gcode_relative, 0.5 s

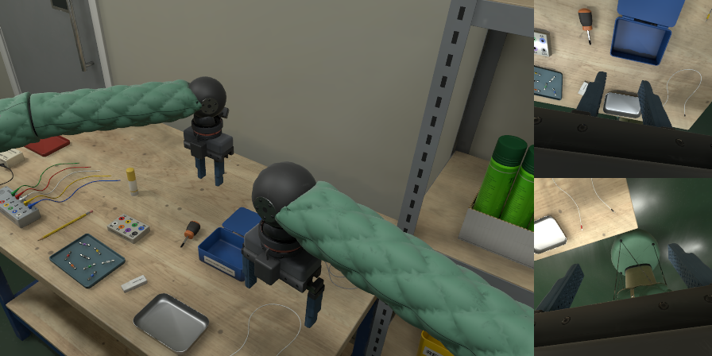R 543 15 344, 0 0 -100, 0 -100 0, 110. L 773 404 272, -1 0 -100, 10 -99 0, 42. Camera 144 -273 940, 63 50 -59, 63 -77 2

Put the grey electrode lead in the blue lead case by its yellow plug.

T1 G91 G1 X0.0 Y-0.7 Z0.0
T2 G91 G1 X75.5 Y-111.1 Z-39.8 A0.1 B0.0 C4.4 S28.4
